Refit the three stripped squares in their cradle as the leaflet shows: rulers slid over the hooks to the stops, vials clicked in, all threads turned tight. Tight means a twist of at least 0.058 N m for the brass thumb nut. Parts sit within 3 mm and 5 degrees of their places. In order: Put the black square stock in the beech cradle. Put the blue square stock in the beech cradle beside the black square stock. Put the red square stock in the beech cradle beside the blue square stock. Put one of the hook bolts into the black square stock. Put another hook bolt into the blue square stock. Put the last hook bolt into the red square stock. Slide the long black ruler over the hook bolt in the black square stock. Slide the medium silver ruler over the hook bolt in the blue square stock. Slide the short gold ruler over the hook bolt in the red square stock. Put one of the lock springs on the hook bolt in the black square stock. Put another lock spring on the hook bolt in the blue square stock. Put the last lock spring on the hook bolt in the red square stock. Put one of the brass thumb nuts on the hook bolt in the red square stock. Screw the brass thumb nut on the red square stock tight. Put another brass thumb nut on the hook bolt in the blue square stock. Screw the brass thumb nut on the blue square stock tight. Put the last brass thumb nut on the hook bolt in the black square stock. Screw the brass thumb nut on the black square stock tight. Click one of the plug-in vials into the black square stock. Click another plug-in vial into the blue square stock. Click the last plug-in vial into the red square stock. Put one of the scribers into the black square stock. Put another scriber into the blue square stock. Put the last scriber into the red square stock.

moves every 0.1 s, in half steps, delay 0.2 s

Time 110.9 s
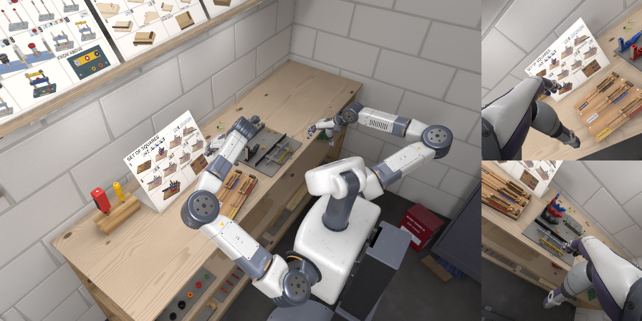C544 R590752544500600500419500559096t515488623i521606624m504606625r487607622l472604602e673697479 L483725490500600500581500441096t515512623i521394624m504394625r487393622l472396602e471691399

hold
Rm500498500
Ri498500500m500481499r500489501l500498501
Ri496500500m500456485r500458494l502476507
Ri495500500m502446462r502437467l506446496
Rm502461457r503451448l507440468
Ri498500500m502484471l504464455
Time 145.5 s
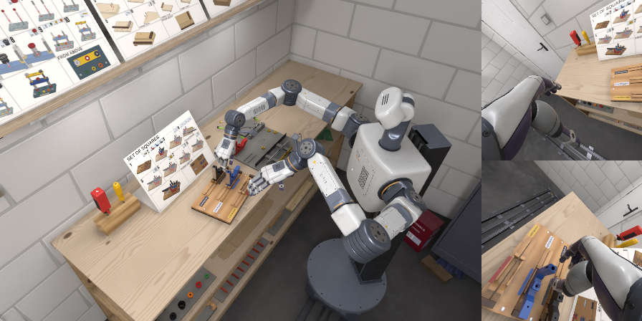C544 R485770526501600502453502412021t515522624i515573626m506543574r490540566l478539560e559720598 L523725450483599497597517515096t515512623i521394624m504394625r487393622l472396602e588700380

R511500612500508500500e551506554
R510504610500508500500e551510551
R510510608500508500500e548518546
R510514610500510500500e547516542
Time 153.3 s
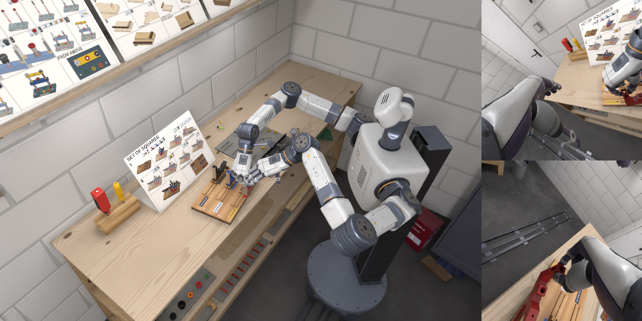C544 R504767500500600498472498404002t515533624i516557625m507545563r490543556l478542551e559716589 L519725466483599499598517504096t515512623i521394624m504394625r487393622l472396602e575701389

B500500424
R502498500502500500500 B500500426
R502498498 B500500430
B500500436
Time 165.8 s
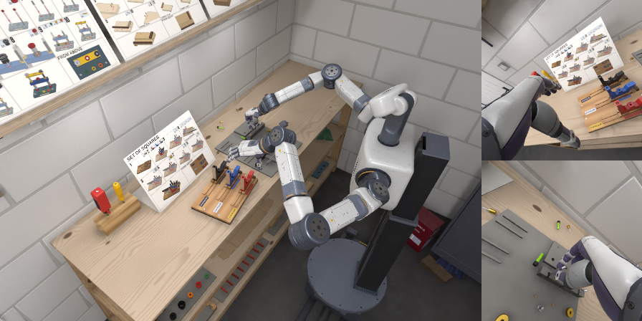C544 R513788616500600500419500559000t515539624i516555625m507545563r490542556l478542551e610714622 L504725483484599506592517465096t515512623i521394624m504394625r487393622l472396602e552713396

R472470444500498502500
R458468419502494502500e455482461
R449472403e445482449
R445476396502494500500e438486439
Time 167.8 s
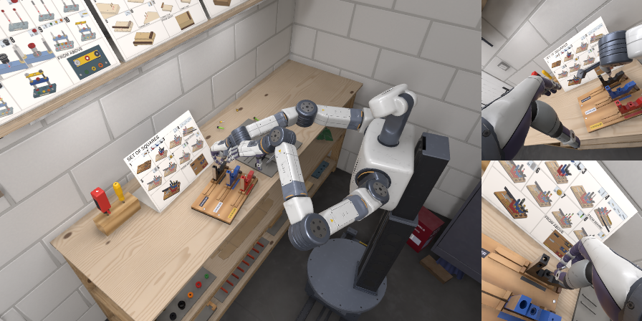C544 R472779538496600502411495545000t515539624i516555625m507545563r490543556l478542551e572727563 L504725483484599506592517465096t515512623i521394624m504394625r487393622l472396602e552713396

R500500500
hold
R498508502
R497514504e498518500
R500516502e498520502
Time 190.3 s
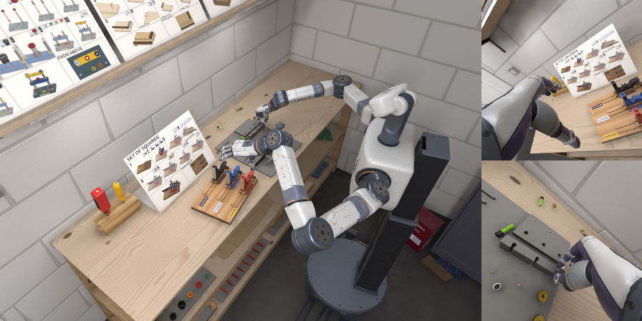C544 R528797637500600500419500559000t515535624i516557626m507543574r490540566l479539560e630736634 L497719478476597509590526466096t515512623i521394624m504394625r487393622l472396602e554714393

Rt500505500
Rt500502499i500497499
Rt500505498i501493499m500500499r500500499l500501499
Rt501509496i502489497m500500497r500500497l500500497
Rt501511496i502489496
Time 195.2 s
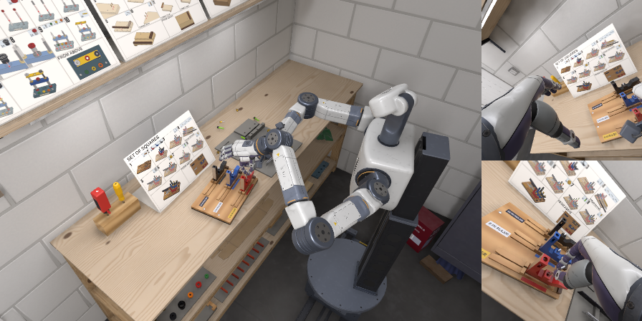C544 R506780521495600502411495544000t516539624i517555625m507545563r490543556l478542551e576728580 L497719478476597509590526466096t515512623i521394624m504394625r487393622l472396602e554714393

R500510502
R500508500
R500508500
R500508500
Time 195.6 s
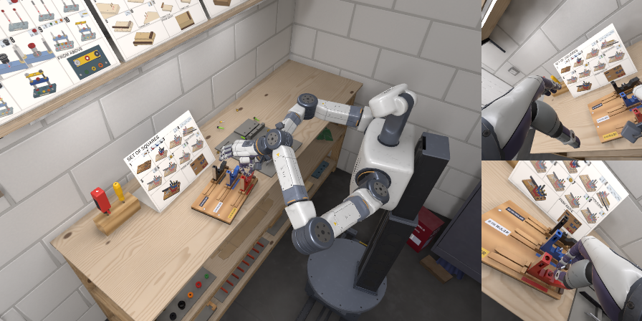C544 R506782522495600502411495544000t516539624i517555625m507545563r490543556l478542551e576729580 L497719478476597509590526466096t515512623i521394624m504394625r487393622l472396602e554714393

R500508500
hold
hold
R500500500
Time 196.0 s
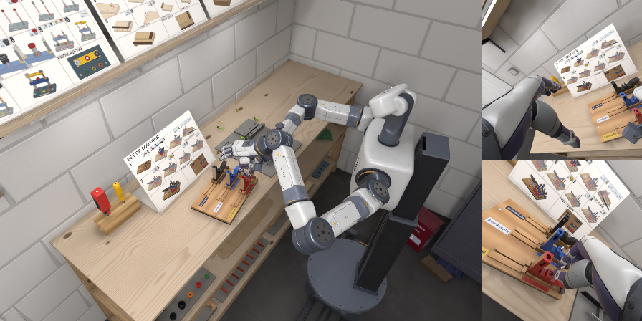C544 R505784522495600502411495544000t516539624i517555625m507545563r490543556l478542551e576730580 L497719478476597509590526466096t515512623i521394624m504394625r487393622l472396602e554714393

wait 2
R500506500
R502510500
R502514498
R502514498
R500514500t501510497i501489496
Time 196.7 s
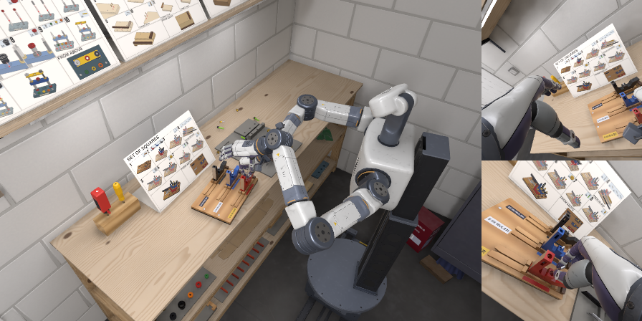C544 R506785522495600502411495544000t516539624i517555625m507545563r490543556l478542551e576731580 L497719478476597509590526466096t515512623i521394624m504394625r487393622l472396602e554714393

R500512500
R500512500
R500512500e499496496
Re498498498
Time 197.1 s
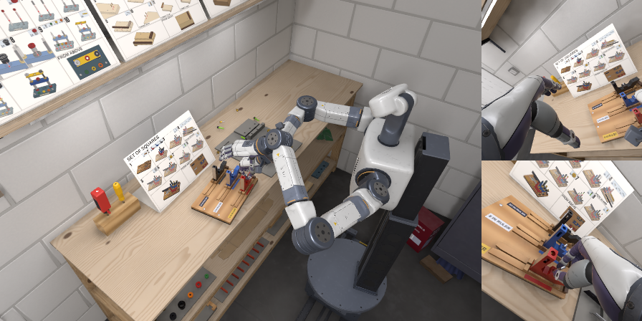C544 R506787522495600502411495544000t516538624i516555625m507545563r490543556l478542551e575733580 L497719478476597509590526466096t515512623i521394624m504394625r487393622l472396602e554714393

hold
hold
hold
hold
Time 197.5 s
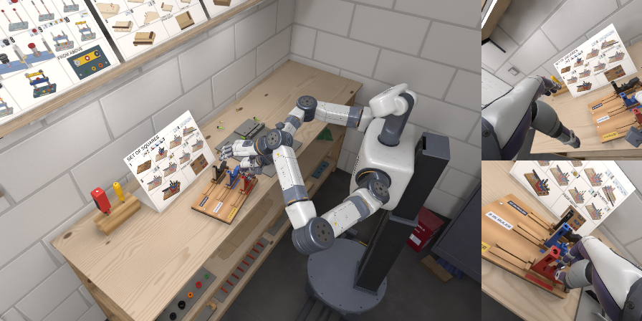C544 R506789521495600502411495544000t515538624i516555625m507545563r490543556l478542551e575732580 L497719478476597509590526466096t515512623i521394624m504394625r487393622l472396602e554714393

Rt501505499i501494498
Rt500499500i500499500
Rt500498500i500502500
Rt500496500i499504500
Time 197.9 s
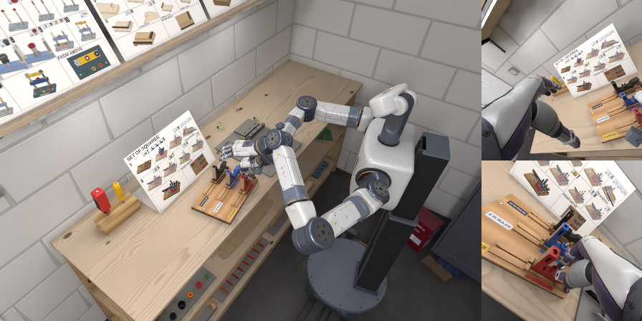C544 R506789522495600502411495544000t515538625i516555625m507545563r490543556l478542551e575732580 L497719478476597509590526466096t515512623i521394624m504394625r487393622l472396602e554714393

Rt500493500i499507500m500500502r500499502l500499501
Rt500492500i499507500m500500504r500496504l501498505
Ri500504500m500499504r500499505l500499504
Rt500499500m499499507r500499503l501498504
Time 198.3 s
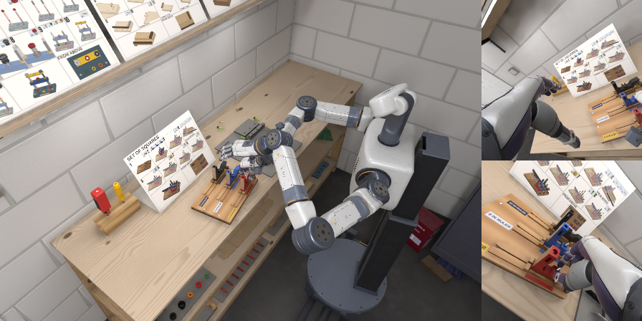C544 R506789522495600502411495544007t515531624i515562625m507545565r490541558l478540552e575732580 L497719478476597509590526466096t515512623i521394624m504394625r487393622l472396602e554714393

R500496500m499500504r500501504l501499504
R500488500m500501504l501499504
R500476500m500500502r500501503
R500464500m500499503r500500502
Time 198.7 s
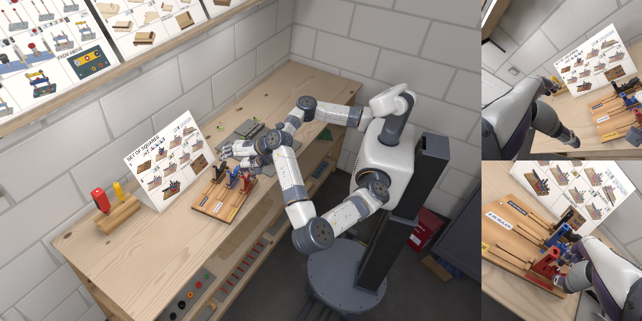C544 R506788522495600502411495544009t515530624i516563625m506544571r490541563l479539558e575732580 L497719478476597509590526466096t515512623i521394624m504394625r487393622l472396602e554714393

R500466500m500500502
R500480500500500498500m500500501r500499501
Rr500499501
hold
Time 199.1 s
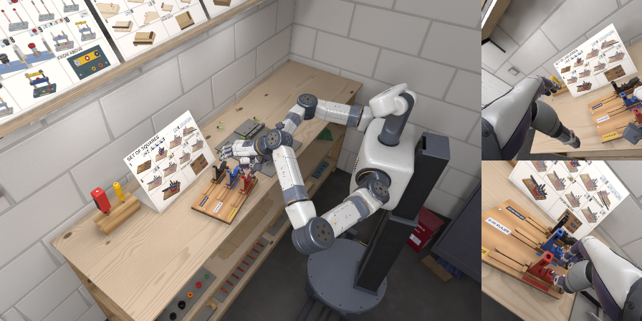C544 R506782522495600502411495544008t515530624i516563625m506544574r490541565l479539559e576729580 L497719478476597509590526466096t515512623i521394624m504394625r487393622l472396602e554714393

hold
R509480518 Lt500489501i500511501m500512500r500512500l500509505
R517460538
R530442567e532462569 Lt500487501i500513500m500512500r500511500l501509504
R541438585e543460584 Lt500488500i500511500m500512500r500512500l501510503
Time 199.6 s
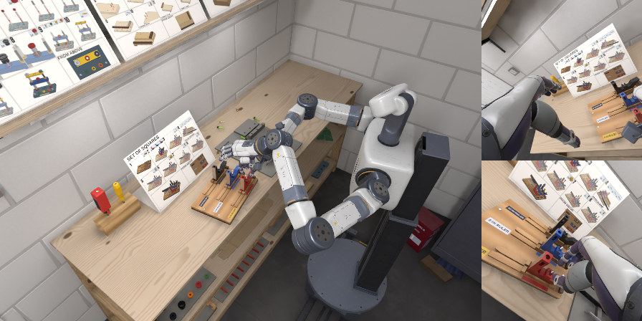C544 R507780523496600502411495545008t515530624i516563625m506544574r490540566l479539559e577728583 L497719478476597509590526466089t515505624i521402626m504401625r488401622l472401605e554714393

R544436598e554462592 Lt500488500i500512500m500512500r500512500l500509502
R546438600e560472591 L501500504t500489500i500512500m500512500r500512500l500516501
R546440600e565472586 L508504524500502498500t500489500i500512500m500512500r500512500l500513500
R548442601e572474583 L517510548498504498500t500490500i500512500m500512500r500512500l500512500
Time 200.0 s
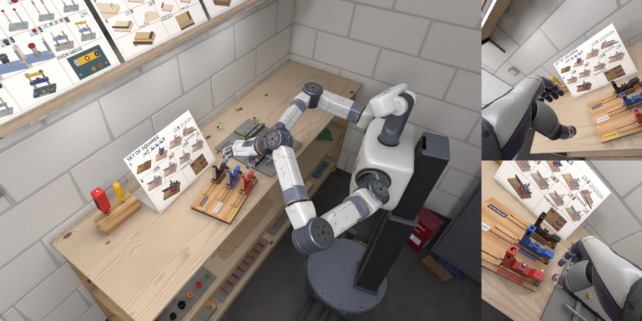C544 R514768540495600502411495544008t515530624i516563625m506544574r490540566l479539559e586721600 L497719478476597509590526466059t515490625i521417625m504416625r488416622l472414609e554714393

R548444603e577476578 L530526577499508496500t500491500i500512500m500512500r500512500l500511500
R547444605 L537542595497510493500t500490500i500505500m500511500r500511500l500505500
R547446605 L541554606497512493500t500490500i500506500m500505500r500505500l500505500
R548448603 L539556603497512493500t500497499i500504499m500501499r500503500
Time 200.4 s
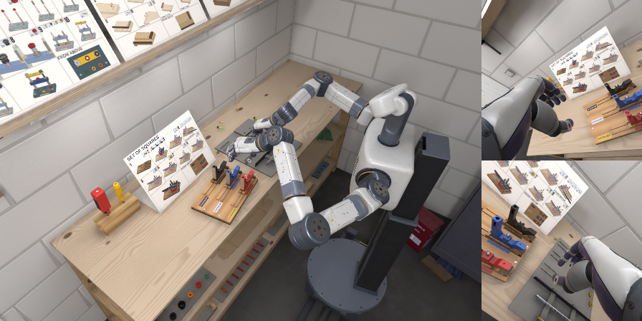C544 R524757560496600502411495544008t515530624i516563625m506544574r490540566l479539559e601716616 L501722488478597509590524462031t515478625i521432626m504432626r488431622l472431609e549712400

R547448605 L539558603497512493500t501486495i500512497m500505498e462494572
R549448605 L540560601497510493500t500495498i500503499m500502499e463496576
R551452607 L539560603497510495500t501486496i500505498m500504499e464500581
R549454605 L540560601497510495500t502480493i499508497m500505498e467504585
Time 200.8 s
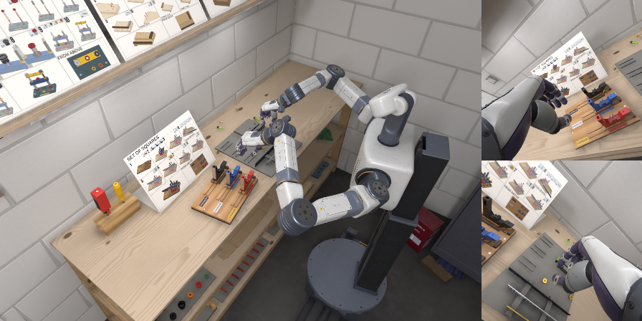C544 R533746580496600502411495544008t515530624i516563625m506544574r490540566l479539559e618715627 L509734508483598509587519455011t516466622i521441624m504438624r488436622l472434609e541711414

R548458603 L538560601497512493500t502481493i499509497e471506588
R543468594 L538562599497512493500t499514505i500493503m500496502e475512589
R535482574 L538562601497512493500t499517506e478516594
R523496551 L538564599497510495500i501494502e484518597
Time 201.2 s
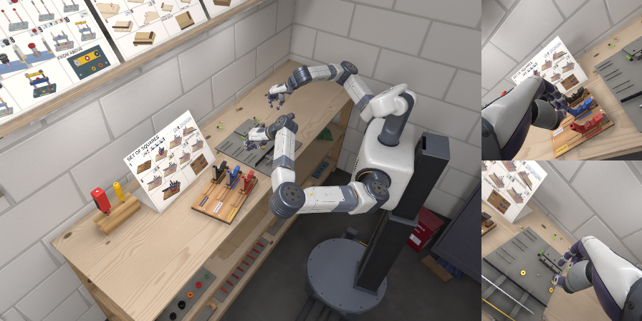C544 R543738600496600502411495544008t515530624i516563625m506544574r490540566l479539559e635716633 L517745528488599507584514448000t516453619i520443623m504442622r488436622l472434609e535712431

R512502525 L536562599497510495500e490518598
L536564599497510495500
R500500500 L538564599497510495500
L539566597497510495500
